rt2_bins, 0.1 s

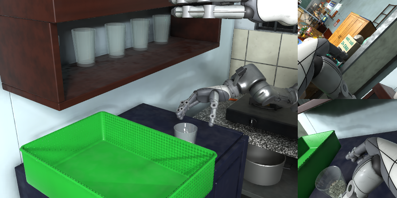R 640 141 100, -3 81 -59, 100 4 0, 98, tips 9 -6 134, 25 106 137, 6 109 135, -11 109 131. L 441 523 505, 99 -2 -14, -4 -99 -13, 104, tips 9 10 133, 25 -112 135, 7 -113 135, -11 -113 131. Camera 202 975 539, 56 -74 -38, -80 -60 0

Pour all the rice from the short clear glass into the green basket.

0 127 139 120 128 128 128 32 128 128 128 128 128 128 128 127 128 128 127 128 128 128 128 128 128 128 0 128 128 128 128 128 128 128 128 128 128 128 128
